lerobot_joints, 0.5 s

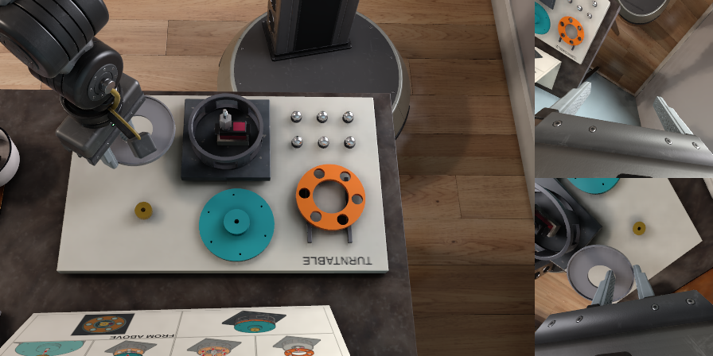R joints 102 67 -119 110 -71 -2 -95, 425 -469 850, 1 0 -100, 74 -67 1, 33. L joints 139 -4 -146 86 -32 52 -167, 566 79 1104, 0 0 -100, -17 98 0, 110. Torso joints 706. Camera 782 -359 1564, -35 11 -93, 21 98 3
{"right_j1.pos": 101.8, "right_j2.pos": 66.7, "right_j3.pos": -119.2, "right_j4.pos": 110.5, "right_j5.pos": -71.0, "right_j6.pos": -2.3, "right_j7.pos": -95.3, "right_grip.pos": 30, "left_j1.pos": 138.5, "left_j2.pos": -4.1, "left_j3.pos": -145.6, "left_j4.pos": 85.9, "left_j5.pos": -32.1, "left_j6.pos": 51.9, "left_j7.pos": -167.0, "left_grip.pos": 100, "t1.pos": 706.0}

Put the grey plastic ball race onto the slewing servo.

{"right_j1.pos": 111.4, "right_j2.pos": 55.0, "right_j3.pos": -118.8, "right_j4.pos": 121.9, "right_j5.pos": -74.5, "right_j6.pos": 4.6, "right_j7.pos": -73.2, "right_grip.pos": 1, "left_j1.pos": 138.4, "left_j2.pos": -4.1, "left_j3.pos": -145.5, "left_j4.pos": 86.0, "left_j5.pos": -32.1, "left_j6.pos": 51.7, "left_j7.pos": -166.9, "left_grip.pos": 100, "t1.pos": 707.4}
